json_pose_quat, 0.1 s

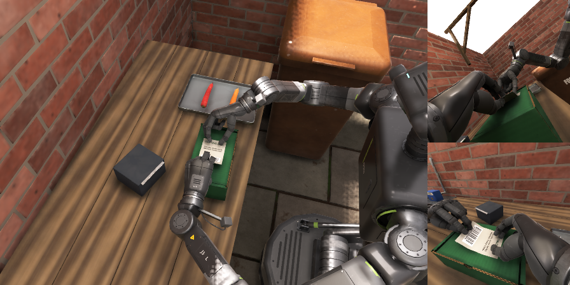R 543 -76 100, 10 68 -73, 98 5 17, 22, tips 16 29 124, 23 65 125, 6 66 125, -10 40 66, -21 39 59. L 539 19 114, 4 -85 -53, -3 53 -85, 0, tips 14 -39 124, 23 -50 124, 6 -51 125, -10 -43 56, -22 -42 51. Base. Camera 416 543 935, 13 -58 -80, -97 -25 3
{"right": {"position": [0.543, -0.076, 0.100], "rotation": [0.202, -0.619, -0.694, -0.306], "gripper": 0.022, "thumb": [0.016, 0.029, 0.124], "index": [0.023, 0.065, 0.125], "middle": [0.006, 0.066, 0.125], "ring": [-0.010, 0.040, 0.066], "little": [-0.021, 0.039, 0.059]}, "left": {"position": [0.539, 0.019, 0.114], "rotation": [0.011, -0.022, 0.875, -0.484], "gripper": 0.000, "thumb": [0.014, -0.039, 0.124], "index": [0.023, -0.050, 0.124], "middle": [0.006, -0.051, 0.125], "ring": [-0.010, -0.043, 0.056], "little": [-0.022, -0.042, 0.051]}, "base": [0.000, 0.000, 0.000]}

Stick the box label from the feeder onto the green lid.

{"right": {"position": [0.543, -0.076, 0.096], "rotation": [0.202, -0.620, -0.695, -0.302], "thumb": [0.015, 0.028, 0.124], "index": [0.023, 0.066, 0.125], "little": [-0.022, 0.039, 0.059]}, "left": {"rotation": [0.010, -0.022, 0.875, -0.484], "thumb": [0.014, -0.047, 0.121], "index": [0.022, -0.046, 0.122], "middle": [0.006, -0.046, 0.122], "ring": [-0.011, -0.043, 0.055], "little": [-0.021, -0.041, 0.051]}}
